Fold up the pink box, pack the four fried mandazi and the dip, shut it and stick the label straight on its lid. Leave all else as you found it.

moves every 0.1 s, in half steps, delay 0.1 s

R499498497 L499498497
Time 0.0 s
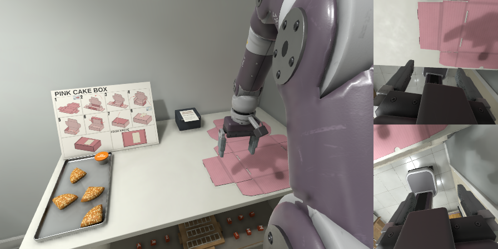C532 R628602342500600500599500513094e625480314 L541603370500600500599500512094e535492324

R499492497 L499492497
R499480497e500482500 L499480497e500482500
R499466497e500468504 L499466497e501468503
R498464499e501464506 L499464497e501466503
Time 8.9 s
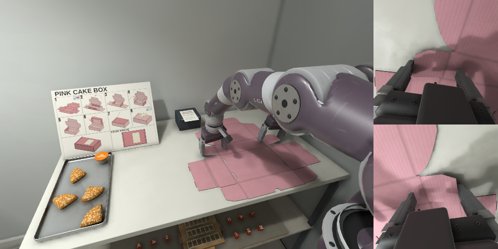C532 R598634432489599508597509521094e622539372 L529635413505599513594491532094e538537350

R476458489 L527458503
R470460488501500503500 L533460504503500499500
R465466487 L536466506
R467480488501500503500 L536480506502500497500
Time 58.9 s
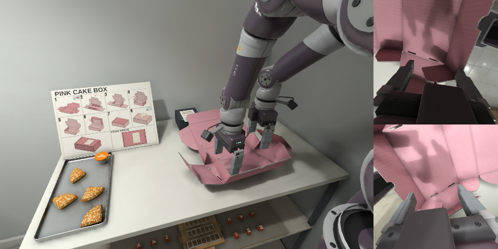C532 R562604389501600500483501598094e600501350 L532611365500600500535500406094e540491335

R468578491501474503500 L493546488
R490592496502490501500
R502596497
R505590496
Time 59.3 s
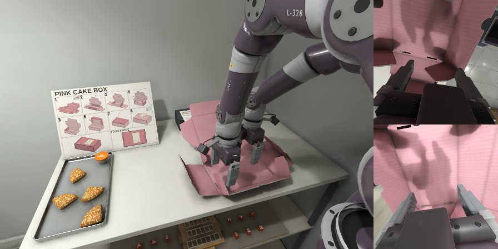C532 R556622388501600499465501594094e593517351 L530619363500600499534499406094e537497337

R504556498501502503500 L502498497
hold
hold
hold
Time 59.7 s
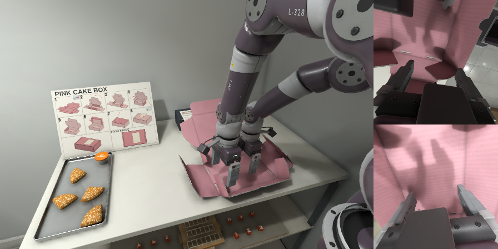C532 R556632388500600499466501594094e592528352 L530619363500600499534499406094e537497337

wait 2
L504498498
R506500499 L504496498
L504496498
R503498499
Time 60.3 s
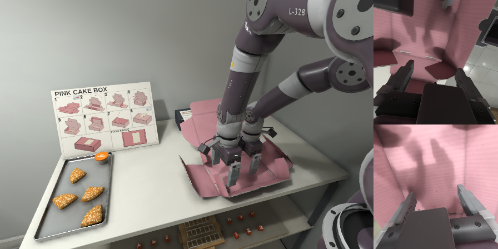C532 R556632388500600500466500594094e592527352 L530619363500600499534499406094e537497337

hold
hold
R491518485500504500500 L491496487500504500500
R484536473500508500500 L482494479502506501500
R490536479 L481498485502504501500
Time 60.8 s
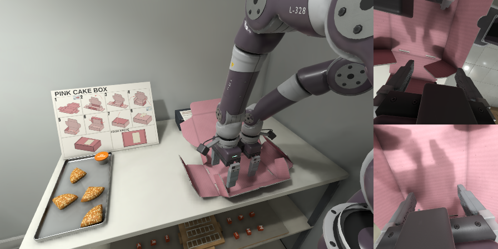C532 R555635386500600499468501595094e592529351 L529619361500600499533499405094e537496336

R498524492 L483504501500504500489
R502514497500500500500 L487500520
L489496536500500500477
L489500540
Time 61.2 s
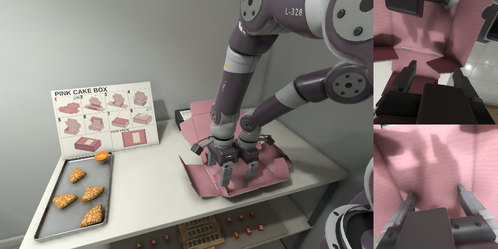C532 R553638385500600500470500595094e590533350 L525619363500600500530500405069e534497336

L486506544500500500487
L486514541
L488520537502500501500
L493520522
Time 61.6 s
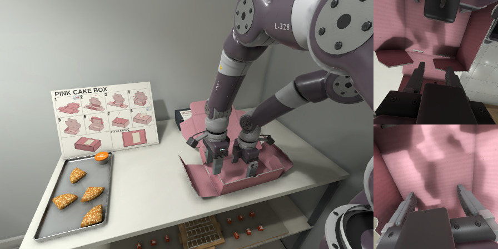C532 R553638385500600500470500595094e590533350 L522621372500600499531499405048e533502339

R502512497 L498516506
R502500497
R500484496 L502510497
R499470497
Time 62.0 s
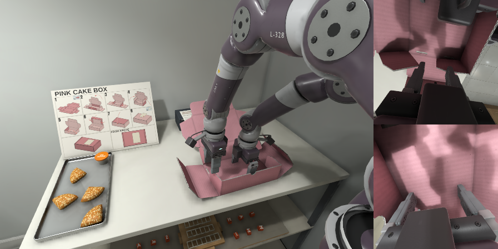C532 R554637384500600500470500595094e590533350 L522622374500600499531499405048e533505340

R498456499
R495428497
R489402491
R494406468
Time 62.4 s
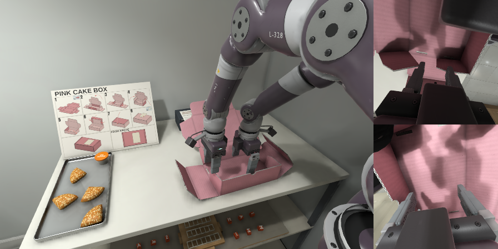C532 R552625384500600500469500595094e590523349 L522622374500600499531499405048e533505340

R506428442498500499490
R517462418
R522500410498500499492
R516546441
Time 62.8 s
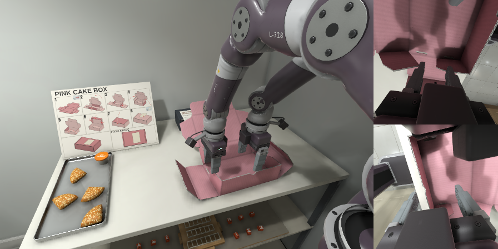C532 R554613370500600500469500595076e591505342 L522622374500600499531499405048e533505340

R507580478500500500472
R503582495
R501566498500500500478
R501550498
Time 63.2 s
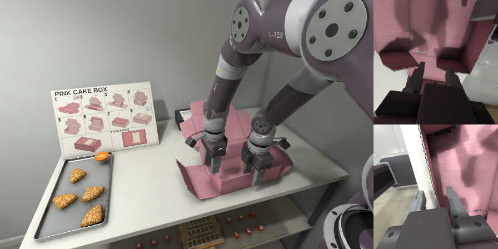C532 R555628365500600500470500595034e588513340 L522622374500600499531499405048e533505340

R501540498500500500487
R501524498
R503510499502500501487
R502504501
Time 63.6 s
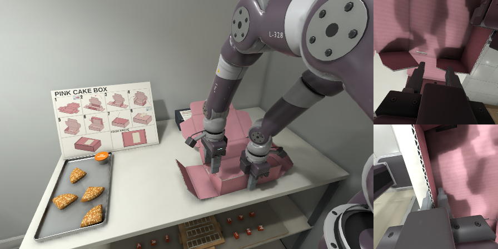C532 R555636365501600500470500595007e587521341 L522622374500600499531499405048e533505340

R502504501 L502506497
L502492497
L502474497
R503506499 L502462497
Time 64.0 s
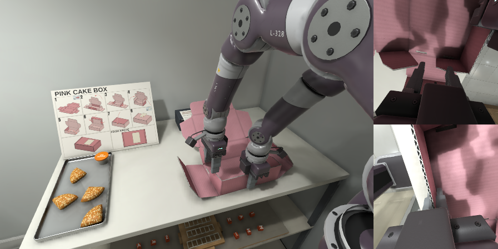C532 R555636365500600500470500595007e587521341 L522621374500600499531499405048e533504340

R507506500 L506460502500500500515
R522506510 L528466520500502500500
R539506520497502501500 L551476542500506500530
R549504527497506501500 L563480554500506500500
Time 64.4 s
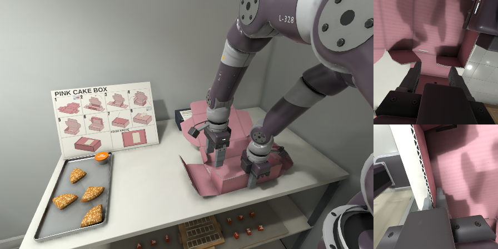C532 R557636367500600501469499595008e588521342 L525613377500600500529500404076e535498339

R554502527 L565480554500506500513
R549502527498504499500 L560480555502506501500
R547502523498506499500 L547486556504504500503
R546502525500506500500 L517498566513502501500
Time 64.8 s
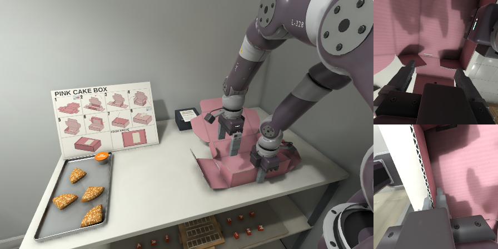C532 R567636373500600500472500596008e593520347 L539610390499600500525500403094e544500342

R543502522500506500500 L493506571519500500500
R529508511 L489506547514500500500
R514512500
R508514495 Le499498509
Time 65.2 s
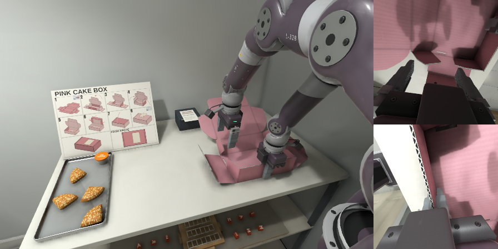C532 R574636377499600500475499597007e598519351 L538611402499600510525510404094e545505345

hold
L502500501
hold
hold
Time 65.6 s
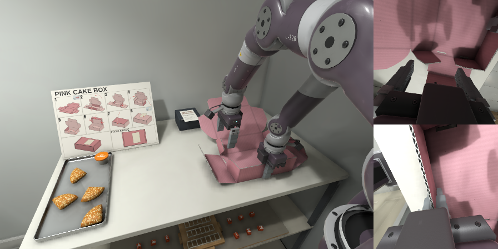C532 R574636377499600501475499597007e598519351 L538611401499599510525510404094e545505346

hold
L496522510497500501500
L491546518493498500500
L491552513493498500500
L496542502493500500500
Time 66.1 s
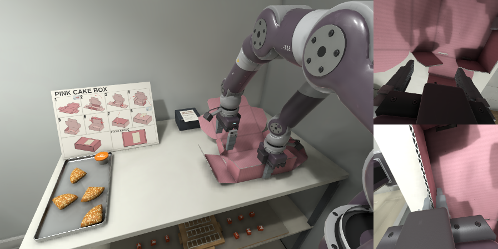C532 R574636377499600501475499597007e598519351 L537616403499600507525507404094e544512348

L505514482491500499500
L512492463491500499489
L515492450
L517502444496500500492
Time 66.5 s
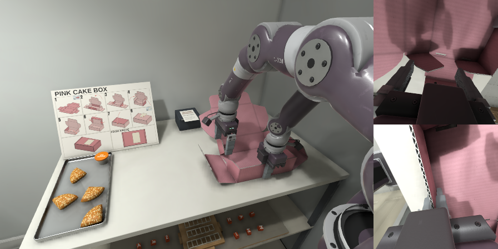C532 R574636377499600501475499597007e598519351 L537620401500600502526502403084e544515349

L516512446
L515518450497500501490
L510520469
R506512494498502499537 L505518489498500499489
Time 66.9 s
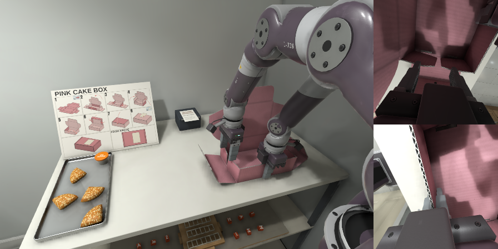C532 R574636377499600501475499597007e598519351 L540621390499600501526501403067e546509346

R506508494 L504516493
R508494495498500499540 L502514501500500500489
R502448508
R505412510500500500507
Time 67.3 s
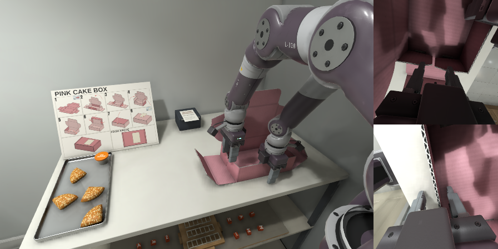C532 R575636376500600500476500597048e598519351 L541622388500600499526499403046e546510346

R515398514500510500500
R526400519500524500506
R534412524500540500500
R544428528500558500503
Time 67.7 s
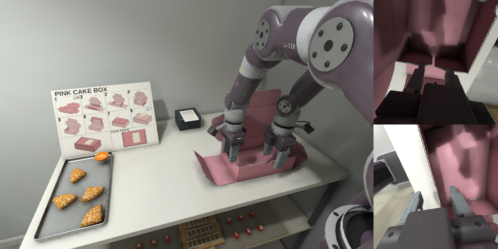C532 R578616379499600500484500599061e603502349 L541622388500600499526499403046e546510346

R552450531502578501500
R559468533502594501500
R561476534503600502500
R562478533502600504505
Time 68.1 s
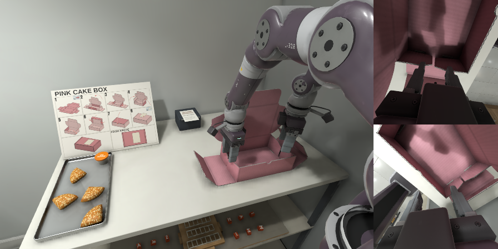C532 R590605386498600502540499592064e613492350 L541622388500600499526499403046e546510346

R564476534502602504500
R562480533502602504504
R558492532503600507500
R556504528505600508503
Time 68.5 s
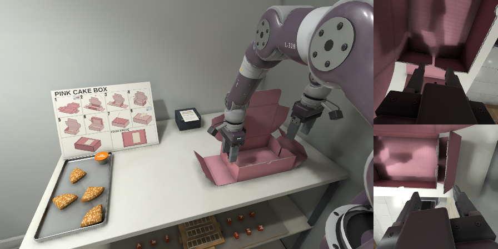C532 R603600393497600505593501537073e622488352 L541622388500600499526499403046e546510346

R554512527505600508500
R552516526505602508504
R550516525505600510500
R553516524504600512504
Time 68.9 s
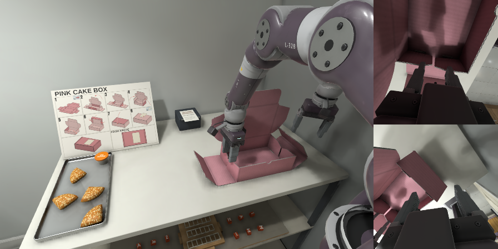C532 R616602400497599511592507461080e629489355 L541622388500600499525499403046e546510346

R555516526504602512500
R549514524504592512500
R528508516505556508500
R507502504502518501500
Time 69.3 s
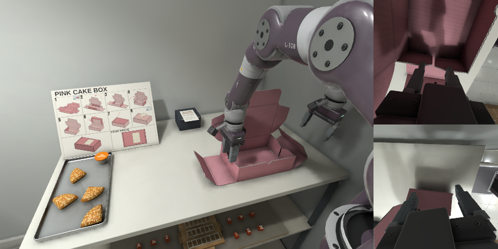C532 R627606405497599516539516409084e636492358 L541622388500600499525499403046e546510346

R500498500
hold
hold
hold
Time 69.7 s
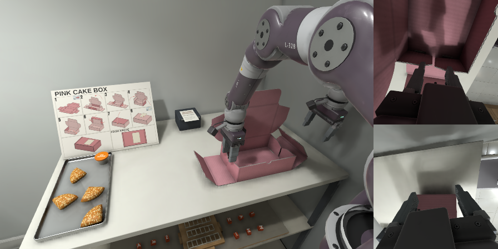C532 R628606406497599517531517407084e636492358 L541622388500600499525499403046e546510346

R498500499
R496502500
hold
hold
R500498500
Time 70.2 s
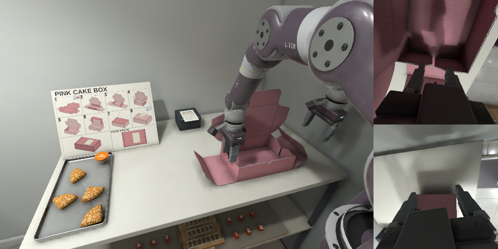C532 R628606406497599517532517407084e636492358 L541622388500600499525499403046e546510346

hold
R498522499497500501500
R497562498491500499500
R493584496487502499500
R489582495488502500500
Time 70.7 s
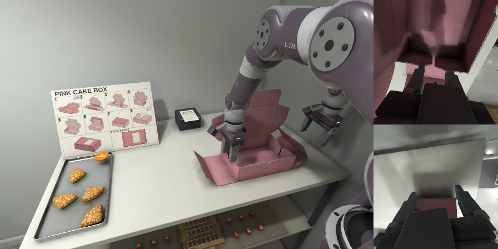C532 R628615406498599512532512406084e635498361 L541622388500600499525499403046e546510346

R481570493493500500500
R472552492496498500500
R467522493509492501500
R464486494526482504500
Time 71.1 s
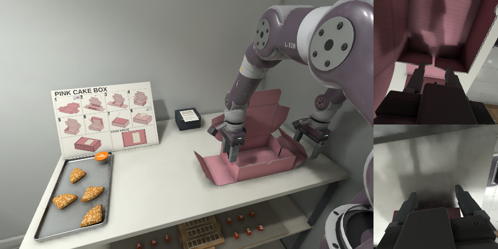C532 R623629404498600507532507406084e632511366 L541622388500600499525499403046e546510346

R461466494536476506500
R461466494541474507500
R453472496535472505500
R436478492527470503500
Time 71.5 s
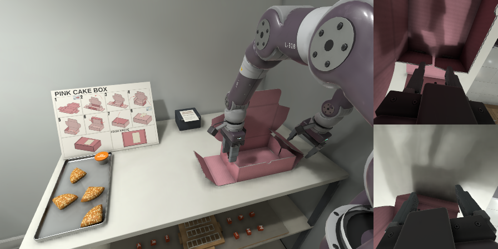C532 R615623403490594533548533419084e628505360 L541622388500600499525499403046e546510346

R431490494522464500497
R435508499518458495500
R450518508519454489490
R468520517523448482500
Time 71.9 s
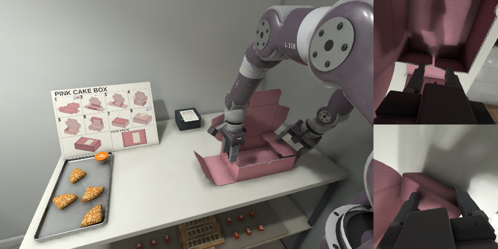C532 R600622403481588544569543442073e621505356 L541622388500600499525499403046e546510346

R479518525526446478489
R484514528527446477500
R487506525527450472493
R491502518529454466500
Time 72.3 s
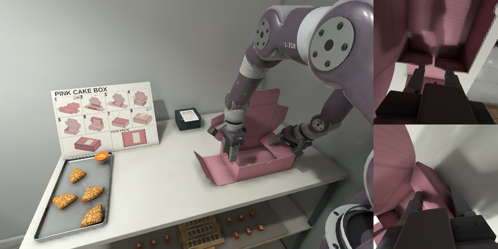C532 R596626408477582552592536484056e619512357 L541622388500600499525499403046e546510346

R494498513529458462493
R496498510529462459500
R498504511523470465494
R503522507512482477500
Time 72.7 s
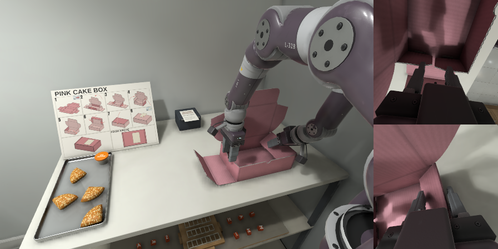C532 R594625411482576563598508519043e615515356 L541622388500600499526499403046e546510346

R505532503506492490497
R506536499
R504528498
hold
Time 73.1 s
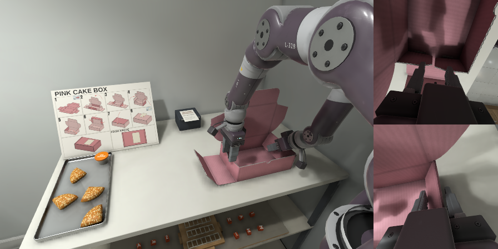C532 R595630412483574565597500525041e614521357 L541622388500600500526500403046e546510346

R507520500499502502485
R511520502
R515518502503500502490
R521518504504500500490
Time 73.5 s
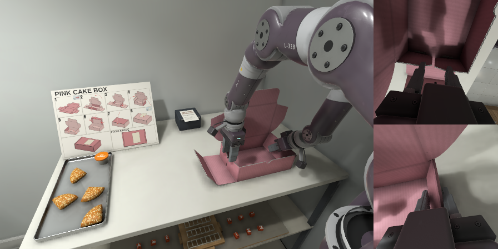C532 R595631412484576563597500524030e614521357 L541622388501600500526500403045e546510347

R521518504506500502490
R520518506506500502490
R520514506506498502490
R518508505508498503490
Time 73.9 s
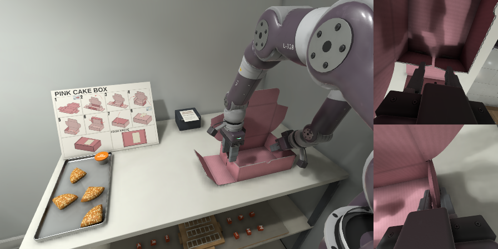C532 R596631412484577562597500524021e615521358 L541622388501600500526499404045e545510346

R516502505508500503490
R511500505509500501491
R507498504507500500492 L498514496
R504498505507500500492
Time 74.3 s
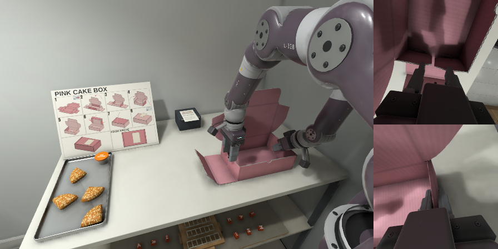C532 R598631412484576563597501524015e616521358 L541622389501600499526499404046e546510347

R504498505507500500493
hold
hold
hold
